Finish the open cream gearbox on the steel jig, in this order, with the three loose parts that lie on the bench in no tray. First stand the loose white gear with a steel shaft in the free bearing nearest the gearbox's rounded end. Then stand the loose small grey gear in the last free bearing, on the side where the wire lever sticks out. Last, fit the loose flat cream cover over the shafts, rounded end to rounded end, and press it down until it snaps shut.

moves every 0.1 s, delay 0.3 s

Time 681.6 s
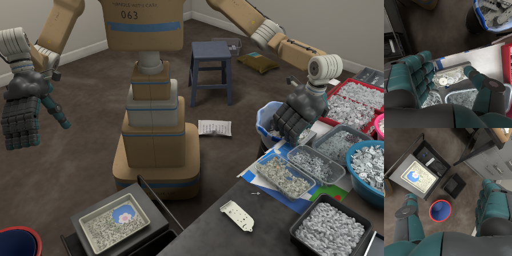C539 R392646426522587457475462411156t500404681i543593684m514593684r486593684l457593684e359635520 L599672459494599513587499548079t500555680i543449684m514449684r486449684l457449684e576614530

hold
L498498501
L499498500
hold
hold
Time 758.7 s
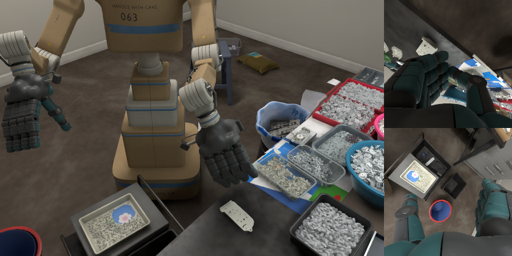C539 R391649426522587456475462411156t500404681i543593684m514593684r486593684l457593684e359637520 L538665399546583468514529595000t500510678i543491682m514491682r486491682l457491682e518624502

L504500503496493509500
L504500502496492510500
L504500502496492510500
L505500503496492509500
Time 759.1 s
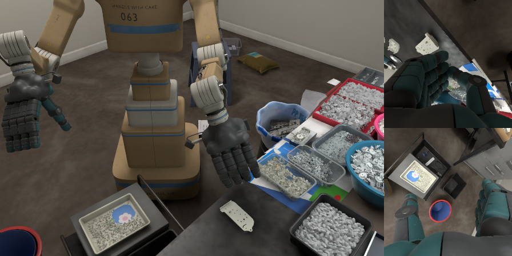C539 R391649426522587456475462411156t500404681i543593684m514593684r486593684l457593684e359637520 L540666400538587468498535594000t500510678i543491682m514491682r486491682l457491682e523624503

L504500503496493508500
L504500503497495507500
L502499502498496506500
hold
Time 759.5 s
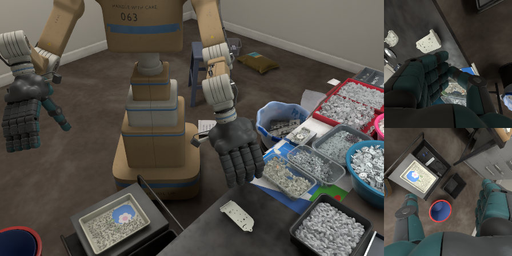C539 R391649426522587456475462411156t500404681i543593684m514593684r486593684l457593684e359637520 L541667400529590467481539590000t500510678i543491682m514491682r486491682l457491682e528624504

hold
hold
hold
hold
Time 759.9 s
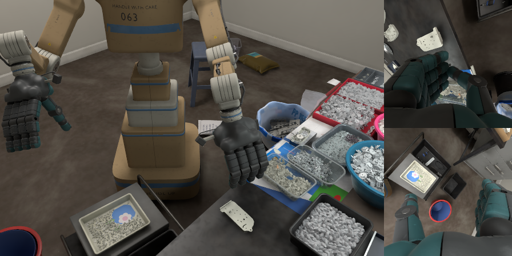C539 R392648426522587456475462411156t500404681i543593684m514593684r486593684l457593684e359637520 L542667400523591466472540587000t500510678i543491682m514491682r486491682l457491682e531624505

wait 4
L505493505
L510488509
L513484512
L515483514
R500498501 L517483515
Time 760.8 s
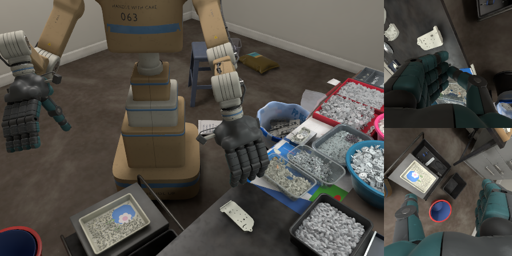C539 R391649426522587457475462411156t500404681i543593684m514593684r486593684l457593684e359637520 L544666401524591466473540587000t500510678i543491682m514491682r486491682l457491682e532625505

L518487517
L519491519
L520494520
L521496521
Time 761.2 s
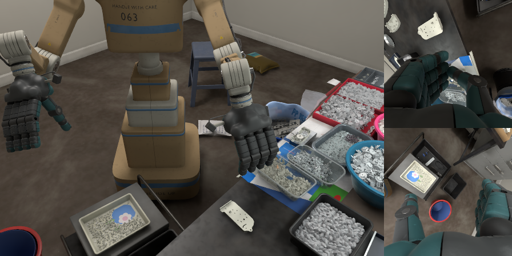C539 R392648426522587457475462411156t500404681i543593684m514593684r486593684l457593684e359637520 L550659407524591465473541587000t500510678i543491682m514491682r486491682l457491682e538626509

L520497521
L520498522
L520498522
L520498521
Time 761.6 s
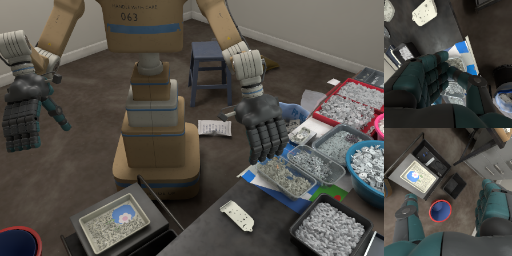C539 R392648426522587457475462411156t500404681i543593684m514593684r486593684l457593684e359637520 L558658414524591465473541587000t500510678i543491682m514491682r486491682l457491682e548629515

L521498521
L521498522
L520497522
L520497521
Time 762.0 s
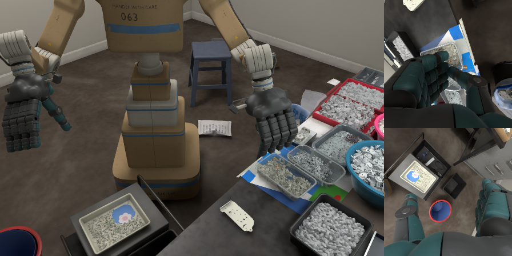C539 R392648426522587457475462411156t500404681i543593684m514593684r486593684l457593684e359637520 L568657425524591465473540587000t500510678i543491682m514491682r486491682l457491682e557630523

L520497521
L520497522
L520497522
L520497522
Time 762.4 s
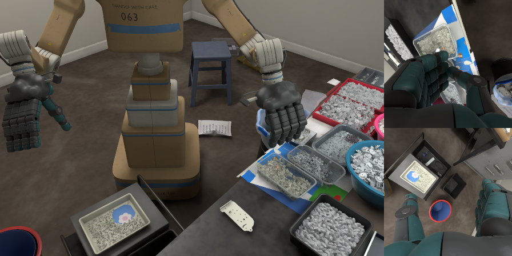C539 R392648426522587457475462411156t500404681i543593684m514593684r486593684l457593684e359637520 L576657433523591465473540587000t500510678i543491682m514491682r486491682l457491682e568629532

L519498522
L519498522
L520497522
L520498522
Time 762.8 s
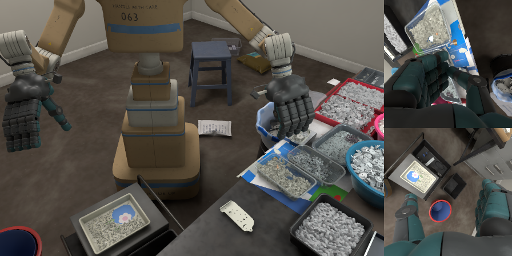C539 R392648426522587457475462411156t500404681i543593684m514593684r486593684l457593684e359637520 L585657442524591465472540587000t500510678i543491682m514491682r486491682l457491682e578625543

L518500522
L516502521
L515503520
L512503518
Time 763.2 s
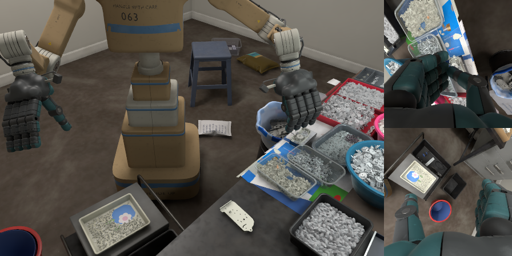C539 R392648426522587456475462411156t500404681i543593684m514593684r486593684l457593684e359637520 L595657452524591466472540587000t500510678i543491682m514491682r486491682l457491682e587618554

L510502514
L507500510
L504500508
hold
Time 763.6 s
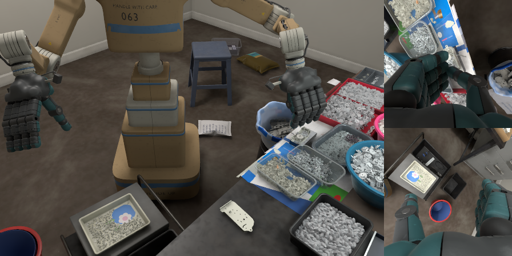C539 R392648426522587456475462411156t500404681i543593684m514593684r486593684l457593684e359637520 L601659460523591466472540587000t500510678i543491682m514491682r486491682l457491682e593611564

hold
hold
hold
hold
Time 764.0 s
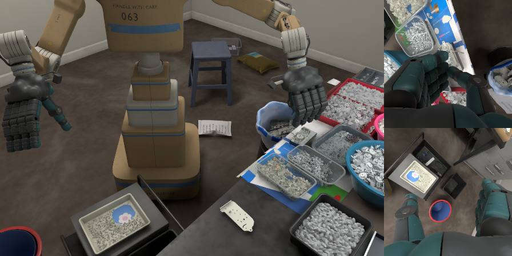C539 R392648426522587456475462411156t500404681i543593684m514593684r486593684l457593684e359637520 L603660462523591466472540587000t500510678i543491682m514491682r486491682l457491682e595608568

L499497502
hold
hold
L499498501
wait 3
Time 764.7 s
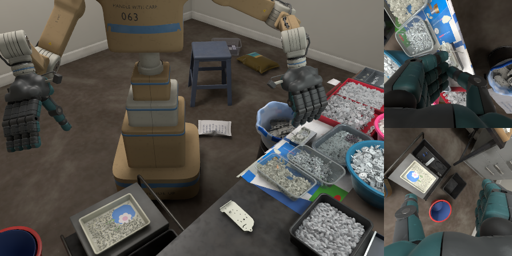C539 R392648426522587456475462411156t500404681i543593684m514593684r486593684l457593684e359637520 L603660462523591466472540587000t500510678i543491682m514491682r486491682l457491682e595608568

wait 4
L500499501
L500501501
L500503500
L501504500
L501504500
L500504500
